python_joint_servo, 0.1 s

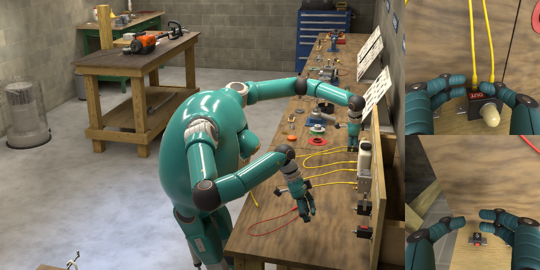R joints 37 78 -17 129 64 -91 -39, 438 -346 104, 41 -10 -90, 2 99 -10, 21, tips 0 -20 129, 12 18 130, -12 18 130. L joints 91 58 -74 78 83 -96 -50, 560 304 93, 0 24 -97, -2 97 24, 21, tips 0 19 129, 12 -19 130, -12 -19 131. Torso joints 471. Base. Camera 520 -1679 954, -30 88 -38, 95 31 -3
right.servo_j([0.651, 1.357, -0.299, 2.246, 1.112, -1.596, -0.682])
right.gripper.move(0.021)
right.move_thumb(0.000, -0.020, 0.129)
right.move_index(0.012, 0.018, 0.130)
right.move_middle(-0.012, 0.018, 0.130)
left.servo_j([1.586, 1.010, -1.294, 1.359, 1.448, -1.667, -0.872])
left.gripper.move(0.021)
left.move_thumb(0.000, 0.019, 0.129)
left.move_index(0.012, -0.019, 0.130)
left.move_middle(-0.012, -0.019, 0.131)
torso.move(0.471)
base.move(0.000, 0.000, 0.000)

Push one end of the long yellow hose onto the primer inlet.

left.servo_j([1.579, 1.010, -1.294, 1.359, 1.444, -1.660, -0.874])
left.move_index(0.012, -0.019, 0.131)
